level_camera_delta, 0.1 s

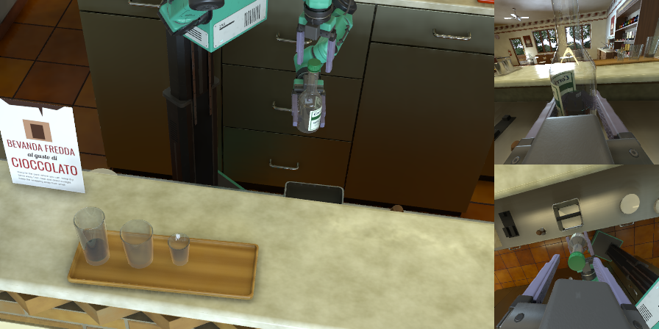R 189 1092 1416, 3 100 -1, -90 3 44, 66. L 188 1277 1400, -4 14 -99, -100 0 4, 61. Camera 1328, 1 72 70, 100 -2 0

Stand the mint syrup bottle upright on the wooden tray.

R495501497495457491500 L496499497500500500491
